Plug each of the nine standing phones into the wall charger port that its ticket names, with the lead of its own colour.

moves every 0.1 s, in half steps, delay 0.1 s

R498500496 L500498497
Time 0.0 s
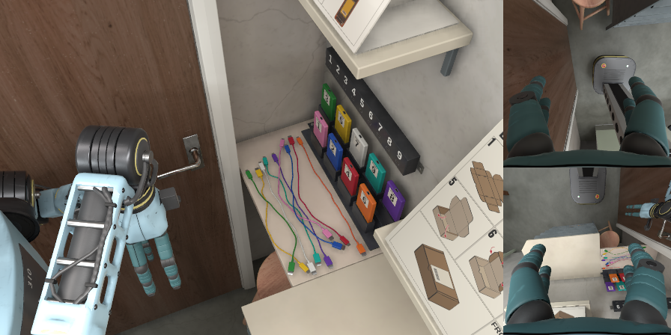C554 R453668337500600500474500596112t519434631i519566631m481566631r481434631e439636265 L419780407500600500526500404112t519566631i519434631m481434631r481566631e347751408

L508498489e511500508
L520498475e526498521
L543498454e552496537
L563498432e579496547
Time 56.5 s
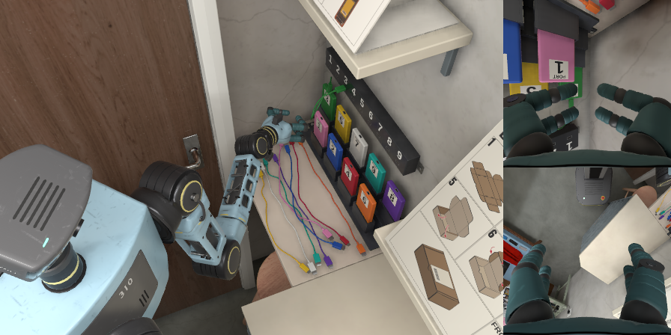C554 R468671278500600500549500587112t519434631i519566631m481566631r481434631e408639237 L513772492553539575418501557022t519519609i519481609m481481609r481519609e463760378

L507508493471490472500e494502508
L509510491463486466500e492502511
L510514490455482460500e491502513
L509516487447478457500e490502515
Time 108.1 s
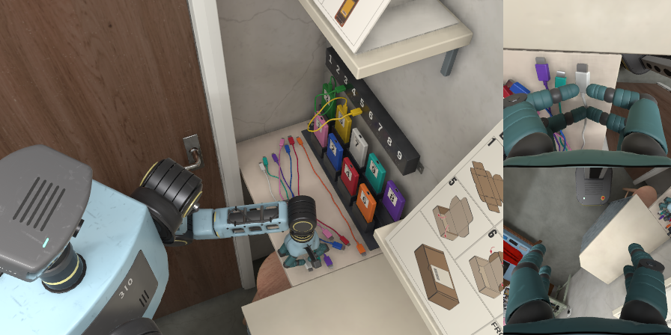C554 R468671278500600500549500587112t519434631i519566631m481566631r481434631e408639237 L514806398501600498407500462007t519506607i519483608m481493610r481505610e437758398

L488534496t500495497i500508495r500488491
L488540496i500509494m500513490r500488490
L491534499
L496522499t500499498i500507496m500508493r500493493
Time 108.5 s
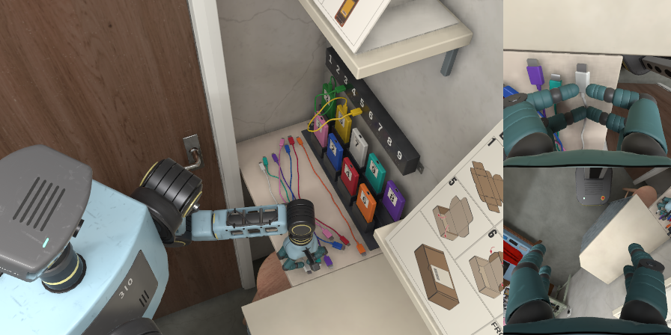C554 R468671278500600500549500587112t519434631i519566631m481566631r481434631e408639237 L513811398501600498408500462007t519506607i519483608m481493610r481505610e436758398

Lt500506500i500503499m500497497r500504497
Lt500511502i500499501m500490499r500512499
Lt500511502m500488500r500513500
Li500496503m500491501
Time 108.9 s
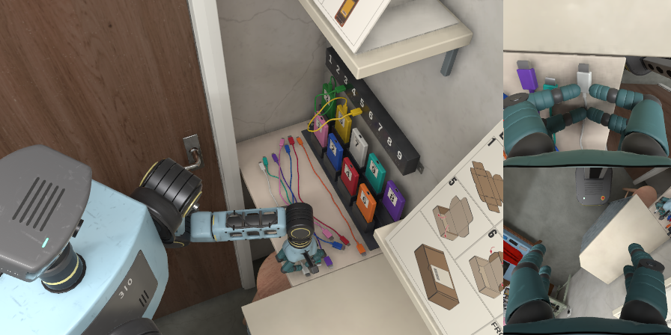C554 R468671278500600500549500587112t519434631i519566631m481566631r481434631e408639237 L513813398501600498407500462010t519512608i519485607m481491608r481509608e435758397

Lt500503500
Li500497503
hold
L500506500500496500500t500499500
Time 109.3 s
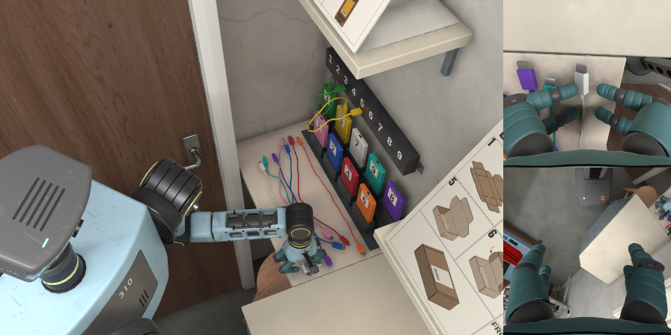C554 R468671278500600500549500587112t519434631i519566631m481566631r481434631e408639237 L513813398501600498408500462021t519519609i519482609m481482609r481518609e435758397

L503512502500492500500
L503514502
L502514501i500500501
Li500500501r500500501
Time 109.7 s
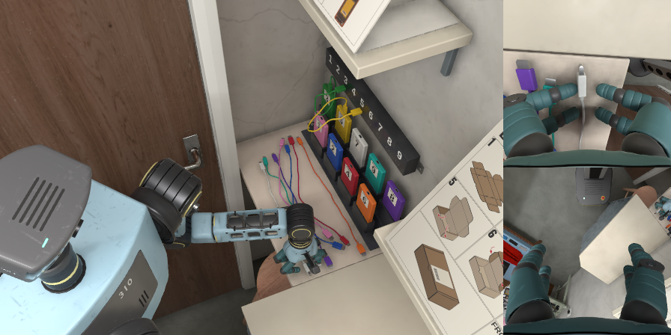C554 R468671278500600500549500587112t519434631i519566631m481566631r481434631e408639237 L513814398501600498409500459020t519518609i519481609m481482608r481518608e436758397

Lt500495500i500505500m500504501r500496501
hold
Lm500504501r500496501
Lt500496501i500504501m500504502r500497502
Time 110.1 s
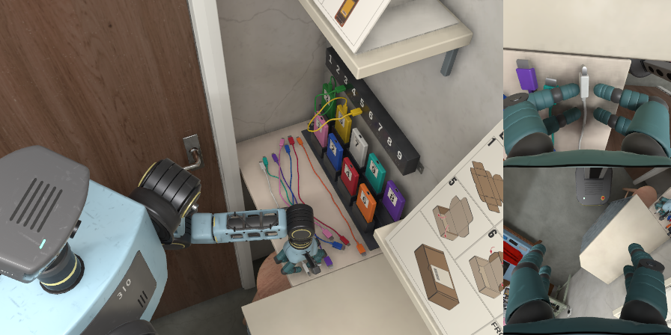C554 R467671278500600500549500587112t519434631i519566631m481566631r481434631e408639237 L513815398501600499409501459012t519513608i519485608m481486608r481515607e436758396

Lt500496501i500504501m500503502r500497502
Lt500496501i500504501m500503502r500497502
Lt500502501i500499501m500504502r500497502
Lm500504501r500496501
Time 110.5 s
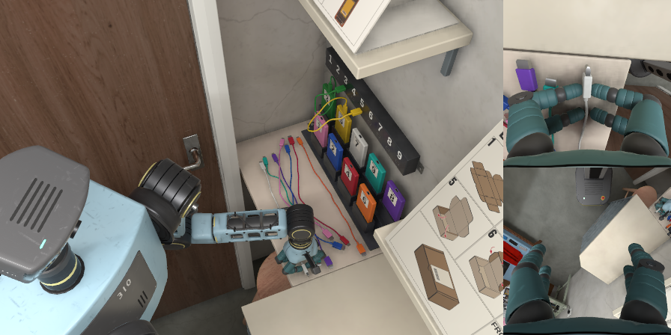C554 R467671278500600500549500587112t519434631i519566631m481566631r481434631e408639237 L513814398501600498409501459006t519510609i519488609m481489608r481511608e436758396

Lm500504501r500496501
Lm500504501r500496501
Lt500498499i500503498m500502499r500498499
Lt500493496i500511493m500510493r500491493
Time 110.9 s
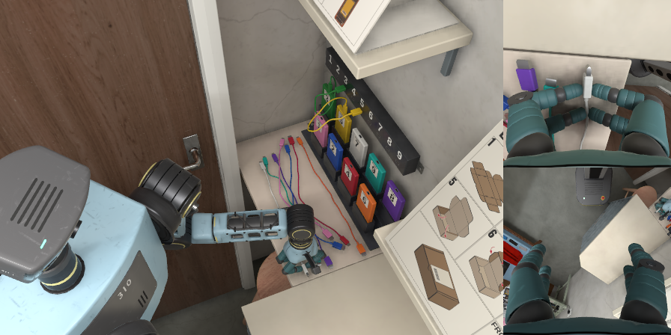C554 R467671278500600500549500587112t519434631i519566631m481566631r481434631e408639237 L513814398501600499409501459008t519511608i519488608m481492608r481509608e436758397

Lt500489491i500517486m500516486r500485486
Lt500489491i500517485m500517485r500483485
Lr500484486
L499504502i500516487m500514488r500485488
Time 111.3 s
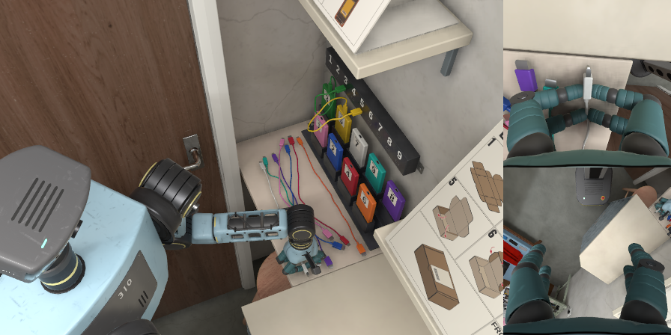C554 R468671278500600500549500587112t519434631i519566631m481566631r481434631e408639237 L513815398501600498409500459002t519509606i519490606m481495605r481506605e436758396

L499502502t500490493
L499500502
L499492502
L497482500
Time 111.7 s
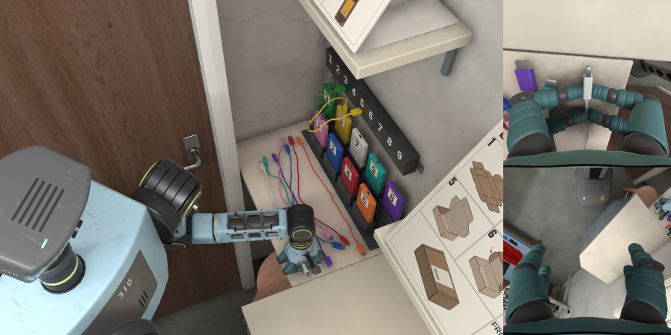C554 R468671278500600500549500587112t519434631i519566631m481566631r481434631e408639237 L513815398501600498409500459002t519509606i519490606m481495606r481506606e436758396

L498468499
L498452499
L498452499
L497466500
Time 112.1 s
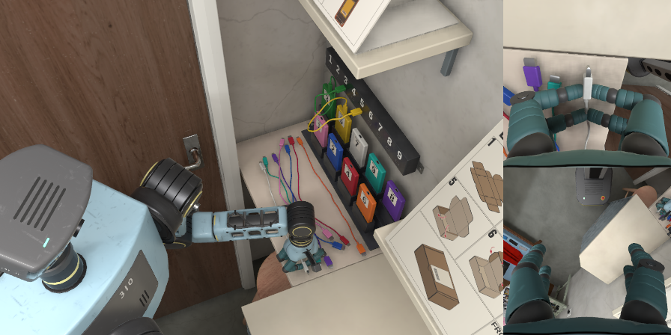C554 R468671278500600500549501587112t519434631i519566631m481566631r481434631e408639237 L513811398501600498409500459002t519509606i519490607m481495606r481506606e436758397

hold
hold
hold
hold
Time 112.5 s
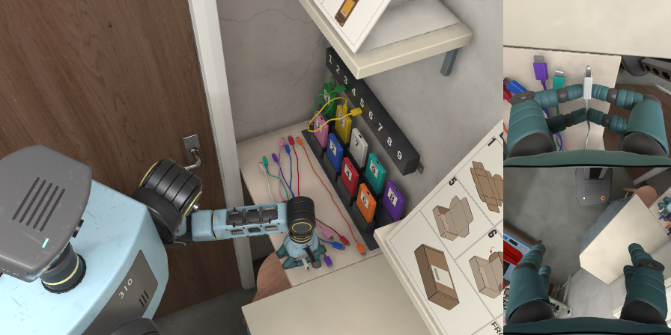C554 R468671278500600500549500587112t519434631i519566631m481566631r481434631e408639237 L513807398501600498409500459002t519509606i519490607m481494606r481506606e436758397

L498522499
L498542499m500515487
L498542499t500494495i500511491m500509492r500491492
Lt500503500i500500498m500497499r500503499
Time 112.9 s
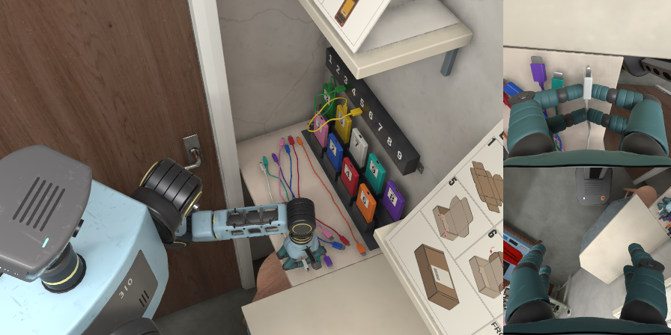C554 R468671278500600500549500587112t519434631i519566631m481566631r481434631e408639237 L513810398501600498409500459002t519509606i519490607m481494606r481506606e436758397

L497510500500500500500t500509503i500492502m500488503r500512503
L497502500t500510503i500490503m500486503r500513504
Lt500508502i500491502m500488502r500512503
Lt500503500i500496501m500495501r500505501
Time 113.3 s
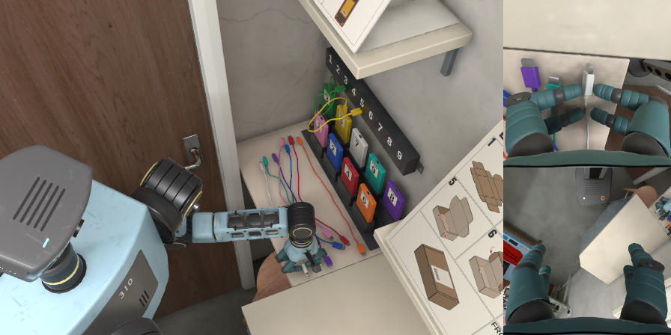C554 R468671278500600500549500587112t519434631i519566631m481566631r481434631e408639237 L513813398501600498409500459015t519516609i519485608m481486608r481515608e436758397

hold
Lt500499500r500499500
L498496499
L498494499
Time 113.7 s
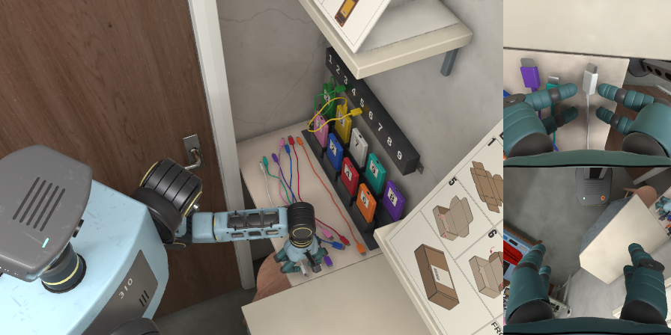C554 R468671278500600500549500587112t519434631i519566631m481566631r481434631e408639237 L513813398501600498409500459023t519519609i519481609m481480609r481520609e436758397

L498486499
L497478500
L499474502
L499474502
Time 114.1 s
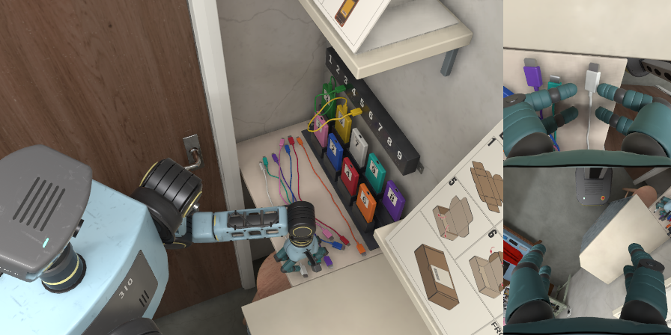C554 R468671278500600500549500587112t519434631i519566631m481566631r481434631e408639237 L513811398501600498409500459022t519519609i519481609m481481609r481519609e436758397

hold
hold
L497496500
hold
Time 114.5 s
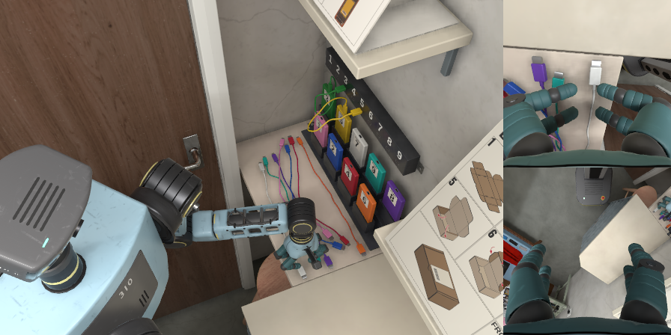C554 R468671278500600500549500587112t519434631i519566631m481566631r481434631e408639237 L513808398501600498409500459022t519519609i519481609m481481609r481519609e436758397

hold
hold
hold
hold
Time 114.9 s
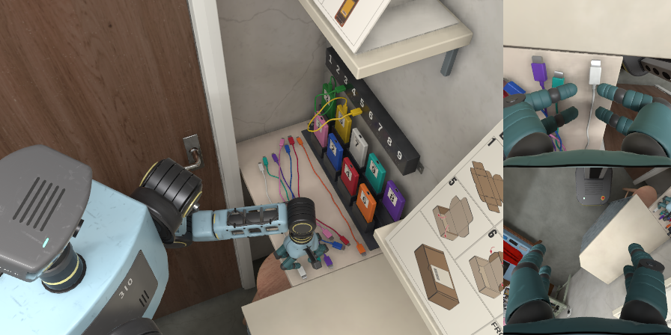C554 R468671278500600500549500587112t519434631i519566631m481566631r481434631e408639237 L513808398501600498409500459022t519519609i519481609m481481609r481519609e436758397

hold
L491506496506504502500
L483514493509508504500
L483522493509508504500
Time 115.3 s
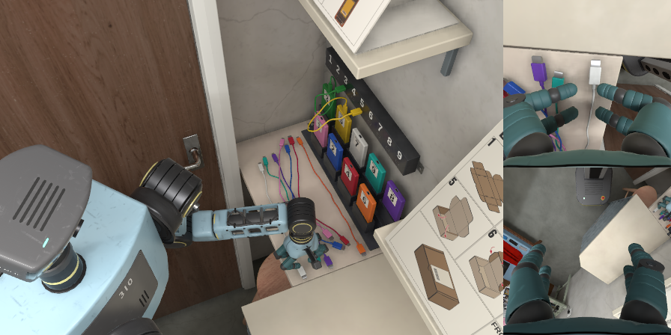C554 R468671278500600500549500587112t519434631i519566631m481566631r481434631e408639237 L513809398500600500409500460022t519519609i519481609m481481609r481519609e436758397

L488526496
L494526498497502498500
L497522500491500496500
L497520500
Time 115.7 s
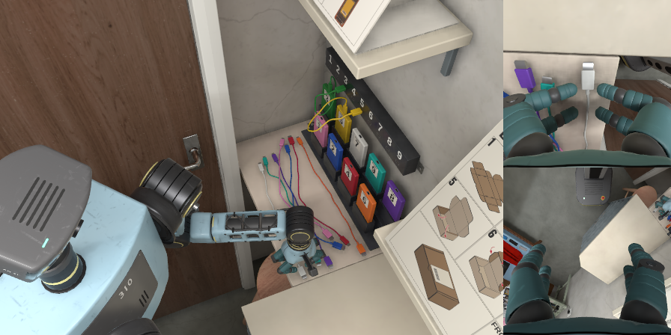C554 R468671278500600500549500587112t519434631i519566631m481566631r481434631e408639237 L511812397499600502407500462022t519519609i519481609m481481609r481519609e435758397

L498518499
L498514499497500498500
hold
Lt500495500i500505500m500504501r500496501
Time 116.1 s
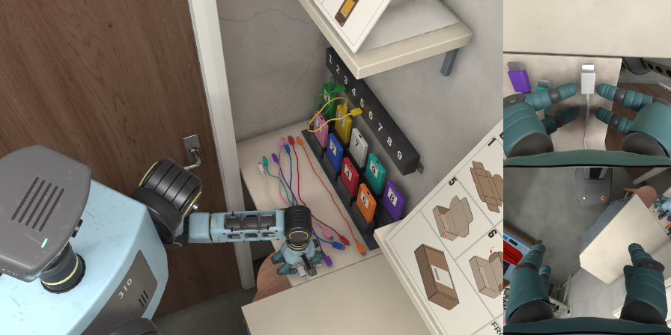C554 R467671278500600500549500587112t519434631i519566631m481566631r481434631e408639237 L511814397501600499407500462022t519519609i519481609m481481608r481518608e434757397

hold
Lm500504501r500496501
Lt500498501i500504501m500504502r500496502
Lt500501501i500499501
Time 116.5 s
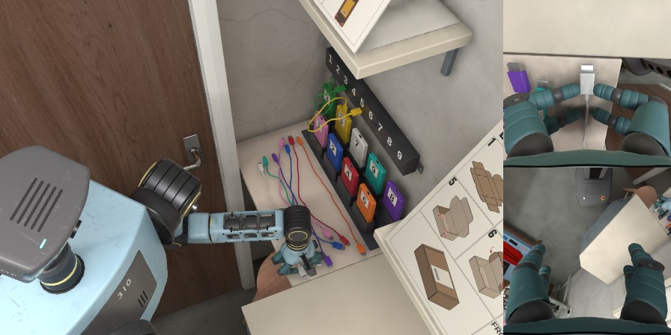C554 R467671278500600500549500587112t519434631i519566631m481566631r481434631e408639237 L511815397501600498407501462013t519514608i519485608m481485608r481514608e434757397

Lm500504502r500496502
Lm500504501r500496501
Lm500504501r500496501
Lm500504501r500496501
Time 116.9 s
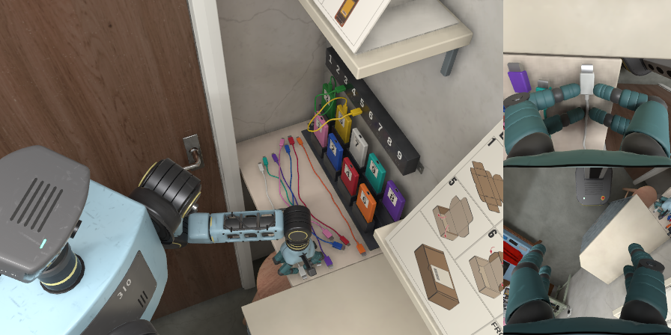C554 R467671278500600500549500587112t519434631i519566631m481566631r481434631e408639237 L511814397501600498407501462013t519514608i519485608m481490608r481509608e434757397

Lm500504501r500496501
hold
Li500500501m500500501r500501501
Lt500495497i500508495m500507495r500494495
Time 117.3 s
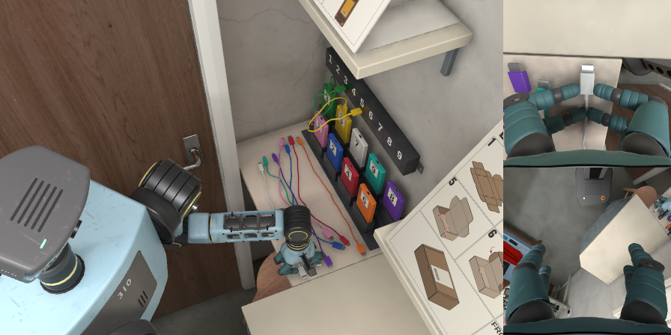C554 R467671278500600500549500587112t519434631i519566631m481566631r481434631e408639237 L511814397501600498407501462014t519514608i519484609m481492608r481507608e434757397

Lt500490493i500515489m500513489r500487489
Lt500488490i500519484m500517484r500483484
L497506500t500489492i500518486m500516486r500484486
Li500517487m500515487r500485487
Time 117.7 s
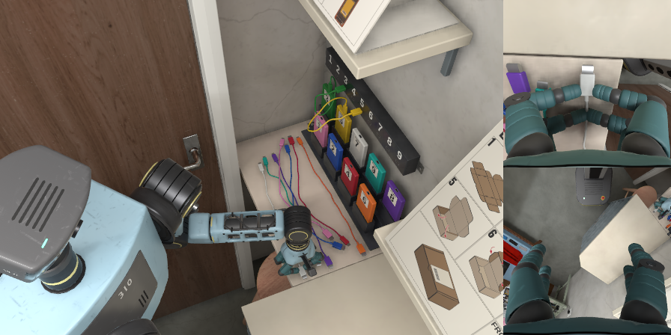C554 R468671278500600500549500587112t519434631i519566631m481566631r481434631e408639237 L511815397501600498407500462009t519512606i519487606m481494606r481504606e434757397

hold
L497502500
L497498500
L497492500
L497480500
L497466500
L497452500
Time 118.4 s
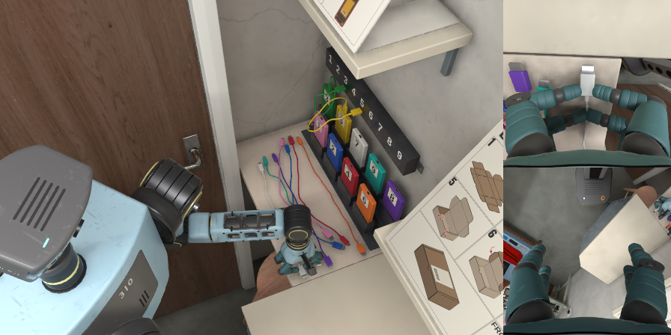C554 R468671278500600500549500587112t519434631i519566631m481566631r481434631e408639237 L511813397501600498407500462009t519512606i519487607m481494606r481504606e434757397

L498452499
hold
L498484499
hold
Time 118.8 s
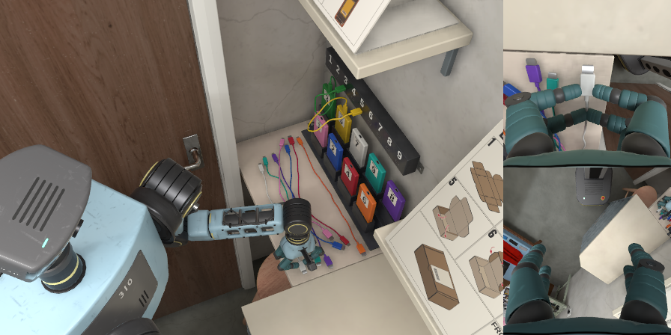C554 R468671278500600500549500587112t519434631i519566631m481566631r481434631e408639237 L511807397501600498407500462009t519512606i519487607m481494606r481504606e434757398

hold
hold
L493482503
L488460503501500496500
L481432516497502490500
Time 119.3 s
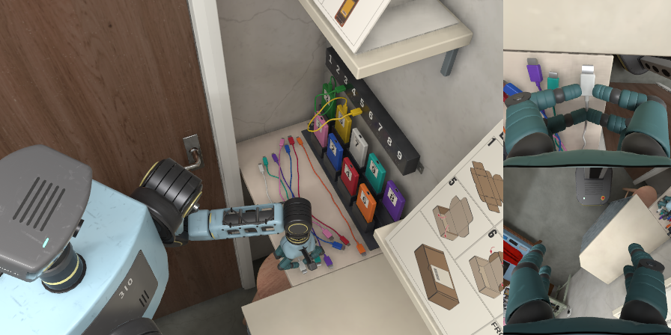C554 R468671278500600500549500587112t519434631i519566631m481566631r481434631e408639237 L511805397501600498407500462009t519512606i519487607m481494606r481504606e434757398

L473410530494500488500
L470394552488496482500
L469386574485486480500e463480525
L476382589482470477500e466472544
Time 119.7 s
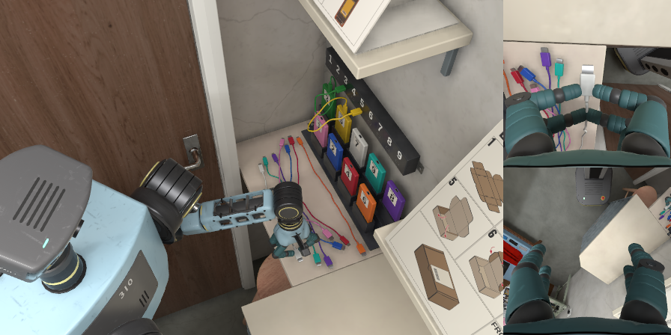C554 R468671278500600500549500587112t519434631i519566631m481566631r481434631e408639237 L508793401507600495408505462009t519512606i519487607m481494606r481504606e429755399

L485382597480454476500e471464561
L497380596477438476500e480460569
L512378593476428475500e488458572
L528374581477416474500e494452577
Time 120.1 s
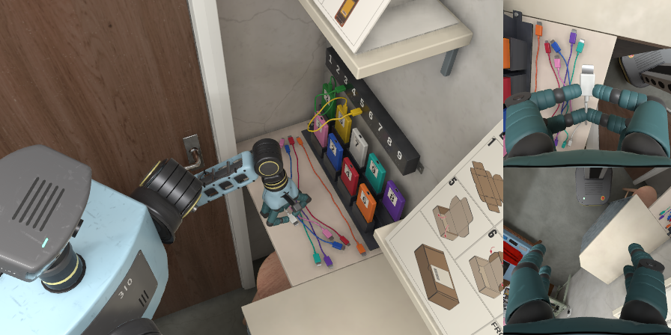C554 R468671278500600500549500587112t519434631i519566631m481566631r481434631e408639237 L506772417524596487422511438009t519512606i519487607m481494606r481504606e424749410

L542372569478410472500e501448577
L553376550478408472500e521464564
L560382533480412473500e544482549
L560392516483420476500e552482547
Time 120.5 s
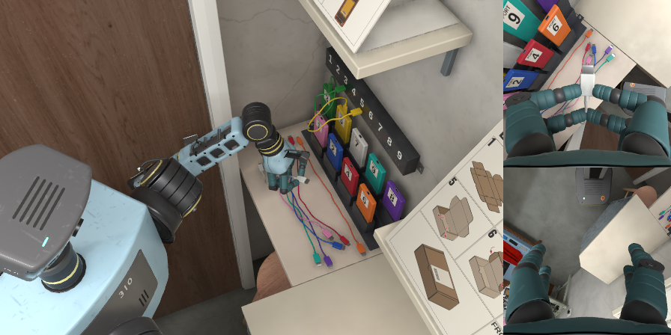C554 R468671278500600500549500587112t519434631i519566631m481566631r481434631e408639237 L512755428541591491457511411009t519512606i519487607m481494606r481504606e425743419

L558400505485428480500e557476551
L546410498484438484500e551464556
L533420494485450490500e548458554
L518434496489468495500e537462544
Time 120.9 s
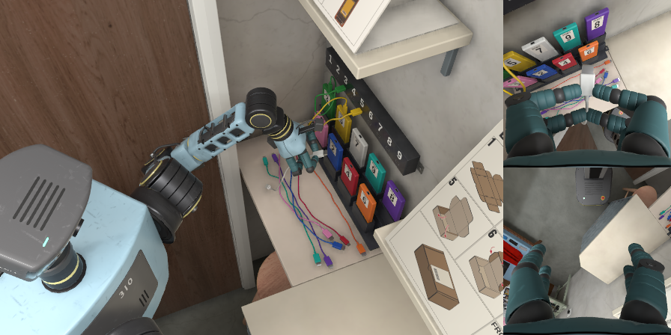C554 R468671278500600500549500587112t519434631i519566631m481566631r481434631e408639237 L522738430552585503498505400009t519512606i519487607m481494606r481504606e434740427

L508448496e522464535
L500468497e509474521
L498482499500498497500
hold
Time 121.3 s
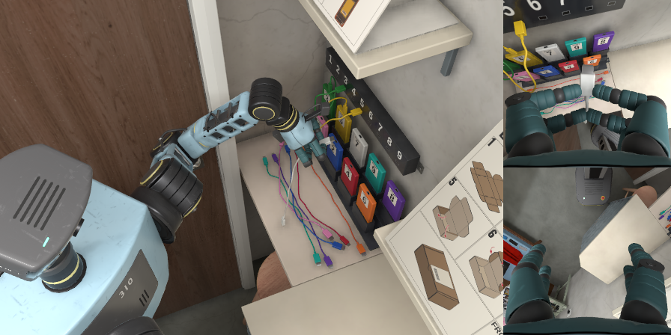C554 R468671278500600500549501587112t519434631i519566631m481566631r481434631e408639237 L524729429553584506512500401009t519512606i519487607m481494606r481504606e438734434

hold
L497498498
hold
hold
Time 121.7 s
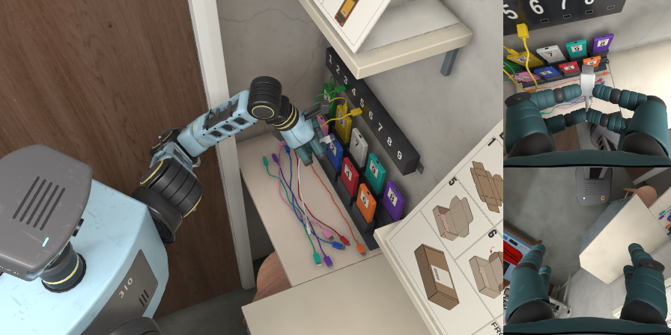C554 R468671278500600500549500587112t519434631i519566631m481566631r481434631e408639237 L524729429554584506512500401009t519512606i519487607m481494606r481504606e438733434

hold
hold
hold
hold
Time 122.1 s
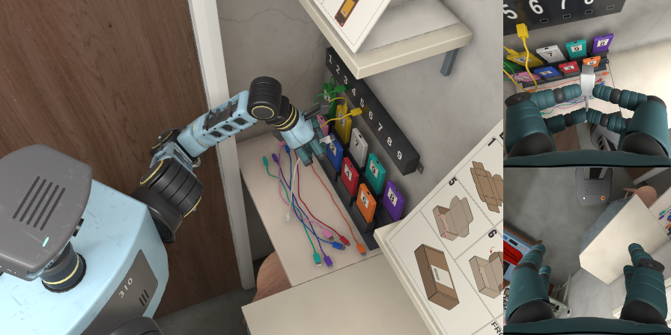C554 R468671278500600500549500587112t519434631i519566631m481566631r481434631e408639237 L524729429554584506512500401009t519512606i519487607m481494606r481504606e438733434

hold
hold
hold
hold
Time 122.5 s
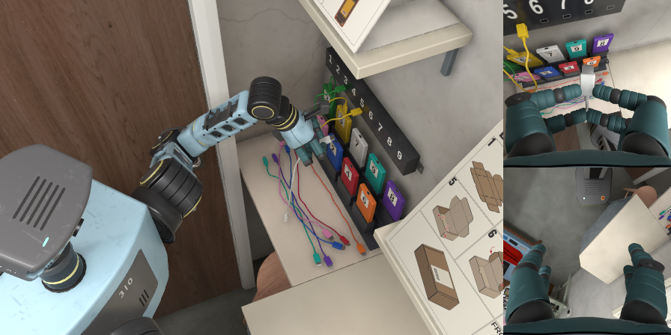C554 R468671278500600500549500587112t519434631i519566631m481566631r481434631e408639237 L524729429554584506512500401009t519512606i519487607m481494606r481504606e438733434

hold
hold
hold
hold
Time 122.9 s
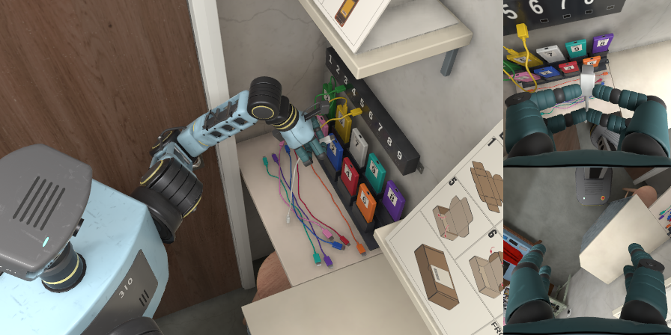C554 R468671278500600500549501587112t519434631i519566631m481566631r481434631e408639237 L524729429554584506512500401009t519512606i519487607m481494606r481504606e438733434

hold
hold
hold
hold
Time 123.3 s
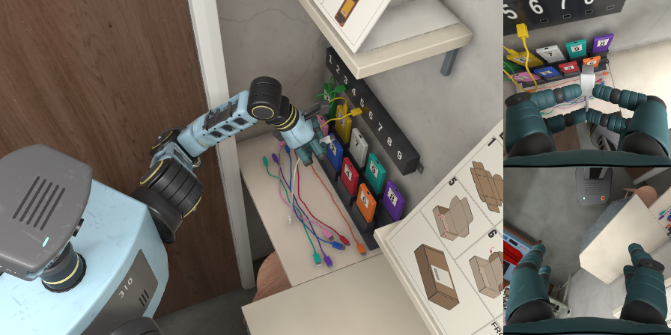C554 R468671278500600500549501587112t519434631i519566631m481566631r481434631e408639237 L524729429554584506512500401009t519512606i519487607m481494606r481504606e438733434

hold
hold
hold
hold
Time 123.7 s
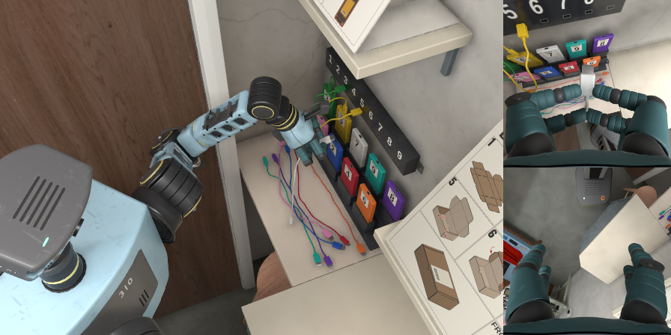C554 R468671278500600500549501587112t519434631i519566631m481566631r481434631e408639237 L524729429554584506512500401009t519512606i519487607m481494606r481504606e438733434

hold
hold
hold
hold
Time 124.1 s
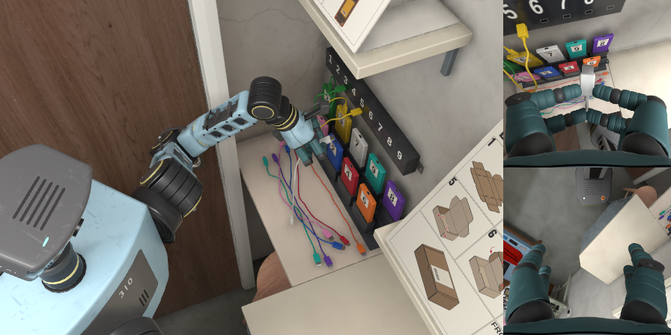C554 R468671278500600500549501587112t519434631i519566631m481566631r481434631e408639237 L524729429554584506512500401009t519512606i519487607m481494606r481504606e438733434

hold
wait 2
L508510503
L520522510500498503500
L540526516500494510500
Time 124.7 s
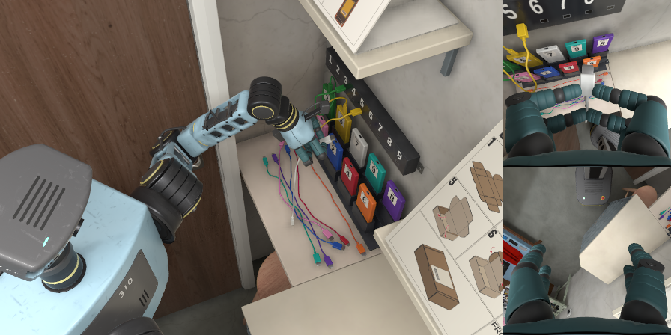C554 R468671278500600500549500587112t519434631i519566631m481566631r481434631e408639237 L525729429554584506512500401009t519512606i519487607m481494606r481504606e438733434

L557524524497488518500
L569524527495482528500
L572526530494478535500
L569530527492474541500
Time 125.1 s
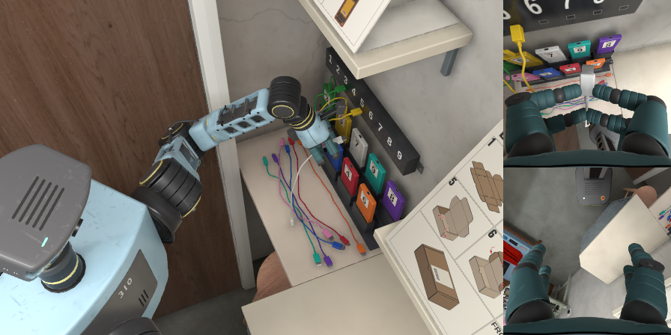C554 R468671278500600500549500587112t519434631i519566631m481566631r481434631e408639237 L533733433546588508517499402009t519512606i519487607m481494606r481504606e446729438

L561532524490472545500
L548528519491472540500
L536522516491476533500
L520512510495484521500
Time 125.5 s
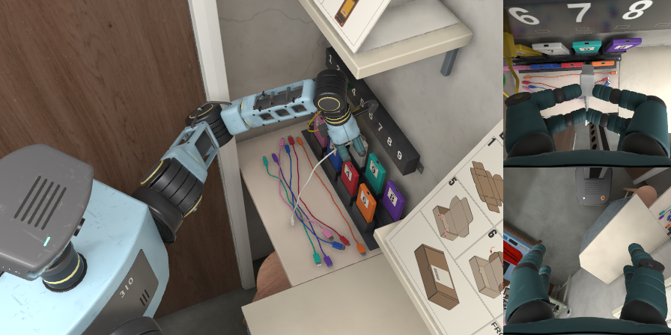C554 R468671278500600499549500587112t519434631i519566631m481566631r481434631e407639237 L543739437523597507531500405009t519512606i519487607m481494606r481504606e462719442

hold
hold
hold
hold
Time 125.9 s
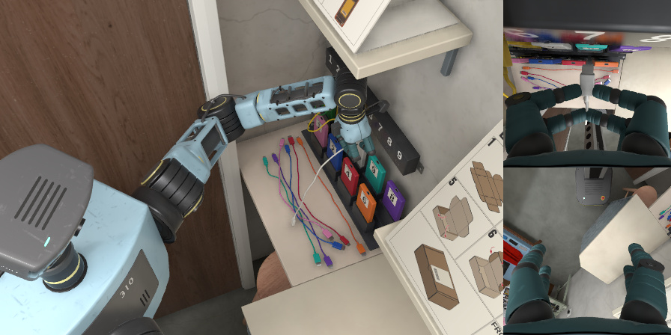C554 R468671278500600500549500587112t519434631i519566631m481566631r481434631e407639237 L546741438513599506538501407009t519512606i519487607m481494606r481504606e468715442

hold
hold
hold
hold
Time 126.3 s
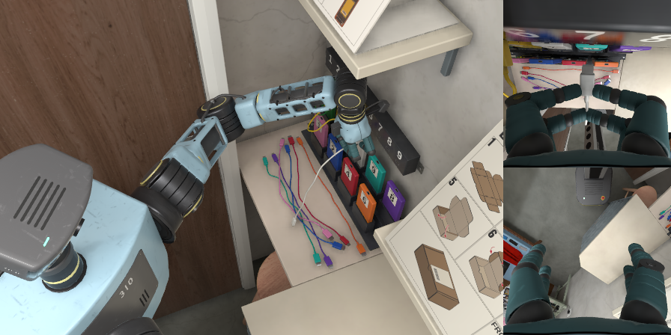C554 R468671278500600500549500587112t519434631i519566631m481566631r481434631e407639237 L546741438513599506538501407009t519512606i519487607m481494606r481504606e468715442

hold
hold
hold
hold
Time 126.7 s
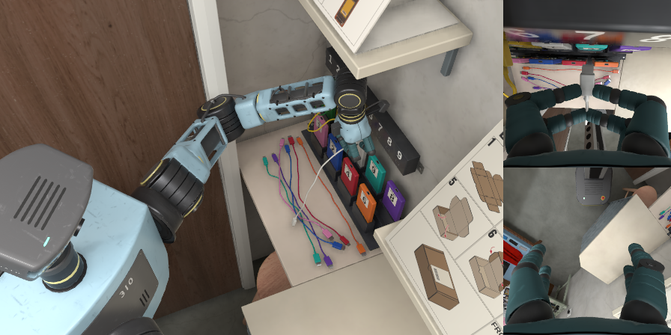C554 R468671278500600500549501587112t519434631i519566631m481566631r481434631e407639237 L546741438513599507538501407009t519512606i519487607m481494607r481504606e468715442

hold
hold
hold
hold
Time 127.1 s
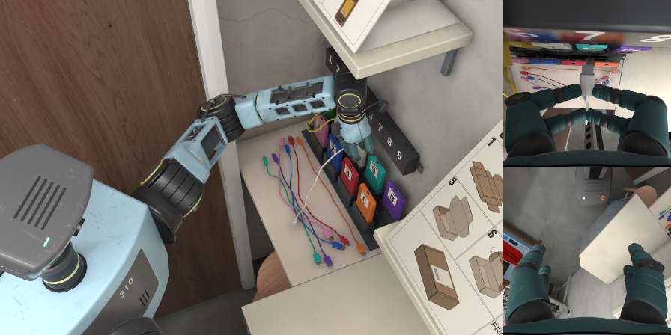C554 R468671278500600500549500587112t519434631i519566631m481566631r481434631e407639237 L546741438513599506538501407009t519512606i519487607m481494607r481504606e468715442

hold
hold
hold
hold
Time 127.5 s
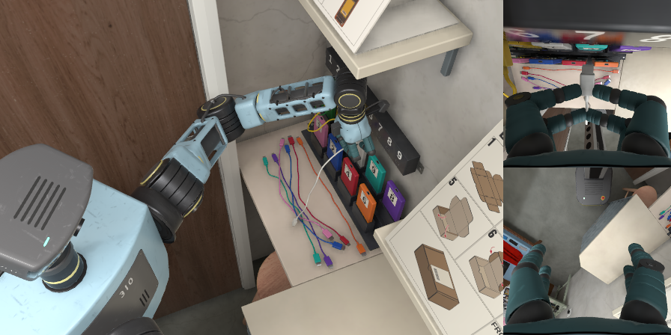C554 R468671278500600500549500587112t519434631i519566631m481566631r481434631e407639237 L546741438513599506538501407009t519512606i519487607m481494607r481504606e468715442

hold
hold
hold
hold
